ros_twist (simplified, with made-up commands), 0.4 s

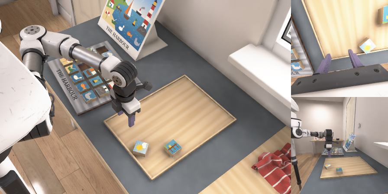R 536 -48 78, 0 0 -100, -11 -99 0, 55. Base. Camera 100 -552 982, 47 44 -76, 71 -71 3

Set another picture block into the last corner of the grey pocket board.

twist: {linear: {x: -0.052, y: -0.203, z: -0.034}, angular: {x: 0.01, y: 0.01, z: 1.15}}
gripper: {position: 0.055}
cmd_vel: {linear: {x: 0.000, y: 0.000}, angular: {z: 0.000}}
